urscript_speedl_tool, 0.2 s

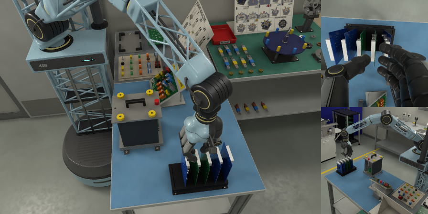R 104 707 429, -4 100 0, -99 -4 -11, 16, tips 0 -21 176, 30 18 179, 0 19 178, -30 19 178. Base. Camera 928, -3 75 66, 100 4 0

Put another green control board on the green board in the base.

speedl(in_tool([-0.004, -0.010, 0.125, 0.00, 0.00, 0.00]), a=5)
rq_move(228)
set_thumb([0.000, 0.000, 0.000])
set_index([0.000, 0.000, 0.000])
set_middle([0.000, 0.000, 0.000])
set_ring([0.000, 0.000, 0.000])
set_base([0.000, 0.000, 0.00])
